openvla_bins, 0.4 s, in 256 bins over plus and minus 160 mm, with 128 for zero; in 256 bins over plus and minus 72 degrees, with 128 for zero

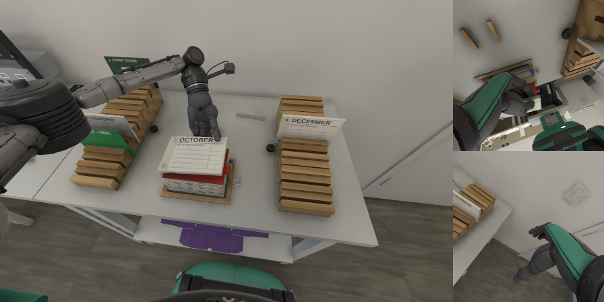R 451 -45 278, 1 59 81, 13 -80 58, 96, tips 15 -12 123, 21 106 124, 4 106 125, -13 107 122, -28 104 102. L -23 -29 455, 30 74 -61, 1 -64 -77, 2, tips 15 -38 124, 24 -55 125, 5 -57 125, -10 -43 56, -22 -42 51. Base. Head 8 45. Camera 464, -2 -59 -80

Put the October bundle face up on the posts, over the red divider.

128 128 128 128 128 128 255 128 128 128 128 128 128 128 128 128 128 128 128 128 128 128 128 128 128 127 133 124 0 128 128 128 128 128 128 128 128 128 128 128 128 128 128 128 128 128 128 128 128
